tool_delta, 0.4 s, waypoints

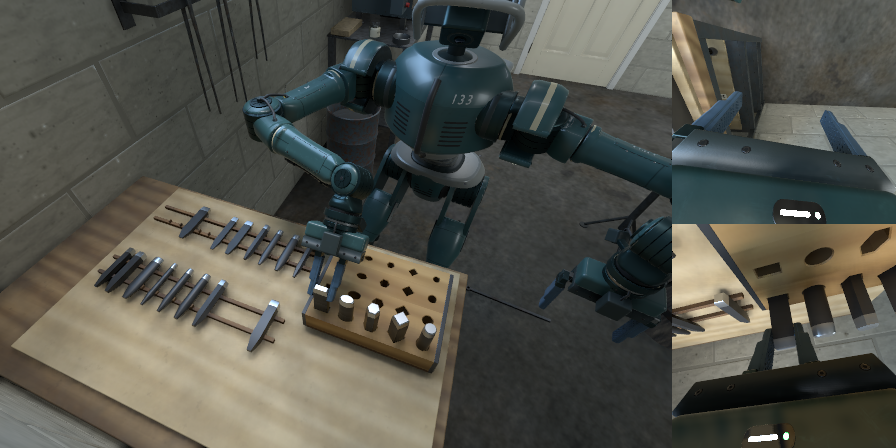R -18 542 325, -25 71 -65, 93 1 -36, 27. L 446 550 279, 0 100 0, 85 0 -53, 110. Base. Camera 664, 1 74 67, 100 -1 0

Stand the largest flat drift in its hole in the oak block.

R504499504500500500473 L500500500 B500500500
